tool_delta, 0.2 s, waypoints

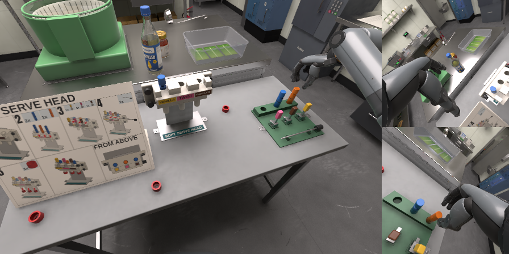R 435 418 591, 0 100 0, -33 0 95, 33, tips 16 22 124, 26 71 125, 6 72 125, -13 40 67. L -194 68 449, 0 100 0, 0 0 -100, 96, tips 17 13 122, 29 -106 123, 6 -107 125, -18 -107 121. Base. Head 0 50. Camera 551, 0 76 65, 100 0 0

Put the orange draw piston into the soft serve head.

R500500500500500500499t500500500i500500500m500500500r500500500 L500500500 B500500500
